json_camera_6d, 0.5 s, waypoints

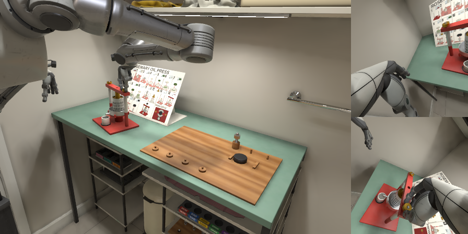R -243 -139 1107, -3 92 39, -46 -36 81, 16, tips 16 35 134, 27 66 135, 6 67 135, -11 45 61. L -580 -101 1073, -3 92 38, 17 38 -91, 104, tips 9 10 133, 25 -112 135, 6 -113 135, -11 -113 131. Base. Camera 1370, 3 -92 -38
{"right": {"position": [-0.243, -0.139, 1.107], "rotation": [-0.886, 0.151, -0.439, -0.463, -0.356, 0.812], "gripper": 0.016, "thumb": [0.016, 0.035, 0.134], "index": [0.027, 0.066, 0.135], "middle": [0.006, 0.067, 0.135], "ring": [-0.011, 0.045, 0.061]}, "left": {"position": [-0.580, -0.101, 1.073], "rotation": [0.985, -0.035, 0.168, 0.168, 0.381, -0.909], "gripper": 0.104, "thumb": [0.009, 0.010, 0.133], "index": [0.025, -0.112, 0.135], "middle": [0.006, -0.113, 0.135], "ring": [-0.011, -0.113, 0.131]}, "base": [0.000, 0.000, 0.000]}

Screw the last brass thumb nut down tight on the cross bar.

{"right": {"position": [-0.242, -0.140, 1.108], "rotation": [-0.902, 0.135, -0.410, -0.431, -0.361, 0.827], "gripper": 0.019, "thumb": [0.016, 0.033, 0.134], "index": [0.027, 0.068, 0.135], "middle": [0.006, 0.068, 0.135], "ring": [-0.011, 0.045, 0.062]}, "left": {"position": [-0.580, -0.101, 1.073], "rotation": [0.985, -0.036, 0.167, 0.168, 0.381, -0.909], "gripper": 0.104, "thumb": [0.009, 0.010, 0.133], "index": [0.025, -0.112, 0.135], "middle": [0.006, -0.113, 0.135], "ring": [-0.011, -0.113, 0.131]}, "base": [0.000, 0.000, 0.000]}
